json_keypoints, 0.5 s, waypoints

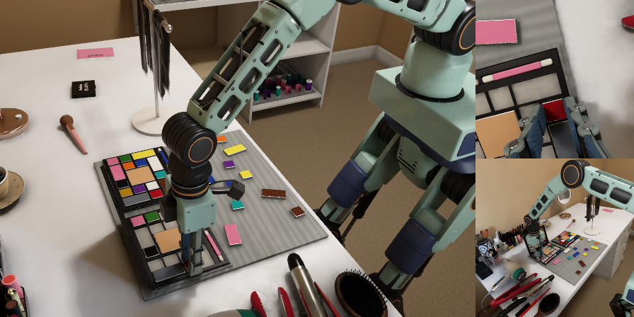R 632 85 39, 0 0 -100, -1 100 0, 26. Base. Camera 832 635 732, -37 -70 -61, -90 43 5
{"arm": {"points": [631.6, 84.5, 159.0, 631.7, 61.5, 38.9, 631.5, 107.9, 39.0]}, "base": [0.0, 0.0, 0.000]}

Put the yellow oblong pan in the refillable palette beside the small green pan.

{"arm": {"points": [631.7, 84.5, 160.0, 631.8, 55.8, 40.0, 631.5, 113.4, 40.0]}, "base": [-0.2, 0.0, 0.000]}
